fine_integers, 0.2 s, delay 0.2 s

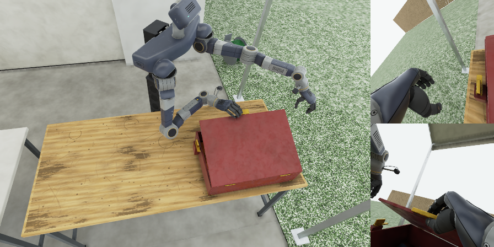R 488 -48 279, 91 4 -42, 41 -29 86, 7, tips 16 34 124, 22 55 125, 5 56 124, -12 56 121, -28 55 109. L 797 200 264, 1 0 -100, -100 6 -1, 52, tips 15 -14 124, 21 -80 125, 4 -81 126, -12 -80 122, -28 -83 109. Base. Camera 625 -935 1262, -29 53 -80, 85 52 3
48823,-4830,27882,17764,13487,11643,660,1570,3356,12446,2159,5473,12473,458,5559,12421,-1220,5609,12129,-2814,5471,10871,79653,19965,26372,-21513,22828,-90,5166,1500,-1358,12445,2094,-7998,12517,392,-8050,12551,-1236,-8048,12179,-2776,-8285,10918,0,0,0

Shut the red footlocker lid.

48474,-4412,26746,17558,13653,11500,0,2064,6494,11030,2026,4211,11960,445,4991,12167,-1209,5490,12095,-2819,5470,10870,79607,20031,26404,-21515,22826,-102,5195,1489,-1349,12444,2091,-8016,12518,395,-8056,12547,-1234,-8065,12181,-2771,-8303,10915,-9,19,1
